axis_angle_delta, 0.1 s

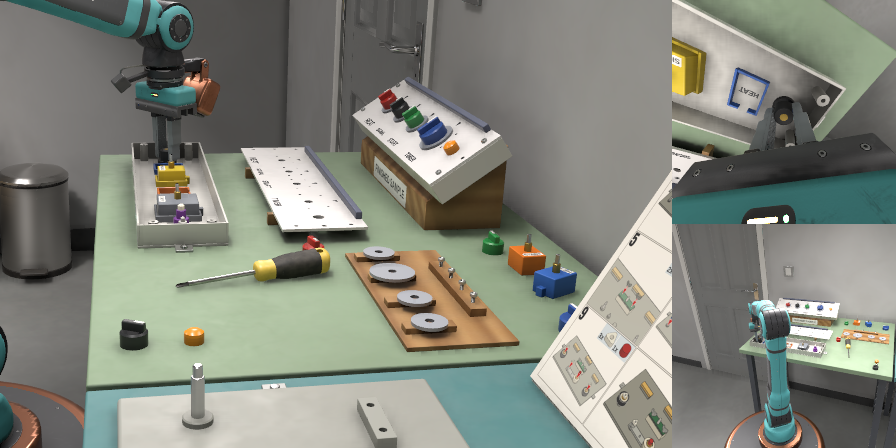R 301 374 27, 2 1 -100, -84 54 -1, 24. Base. Camera 774 -1249 448, -10 95 -31, 99 11 4

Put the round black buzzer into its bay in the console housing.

position: 0.0 0.0 -0.1; rotation: -0.90 0.41 0.17 0.1; gripper: 3.4
base: 0.0 0.0 0.0
